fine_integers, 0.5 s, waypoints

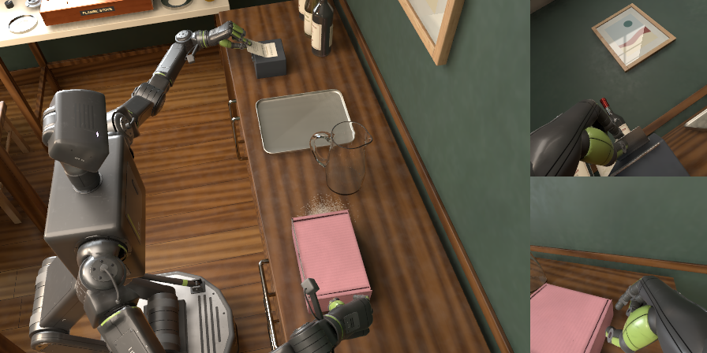R 570 -307 155, 4 61 -79, 100 0 4, 17, tips 15 24 124, 15 69 125, 7 44 74, -10 41 66, -21 39 59. L 458 695 112, 86 -17 -48, -47 10 -88, 0, tips 16 -40 124, 17 -51 126, 6 -44 66, -10 -41 59, -22 -40 54. Base. Camera 384 -753 1243, 4 60 -80, 99 -14 -6
57009,-30728,15522,-18421,-18712,-6758,1736,1522,2395,12424,1498,6875,12502,665,4388,7443,-973,4075,6590,-2075,3904,5926,45838,69530,11225,-14255,17436,-10369,0,1562,-3960,12380,1659,-5130,12559,625,-4363,6639,-969,-4136,5919,-2164,-4036,5399,0,0,0

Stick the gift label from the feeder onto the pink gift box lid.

56994,-30744,15528,-18409,-18701,-6778,1764,1531,2383,12424,1561,6935,12518,656,4387,7371,-978,4079,6600,-2131,3827,5965,46621,69053,18291,-14081,17272,-10504,0,1510,-4452,12281,1718,-4546,12345,622,-4365,6630,-977,-4119,5928,-2103,-3959,5465,2,18,-1
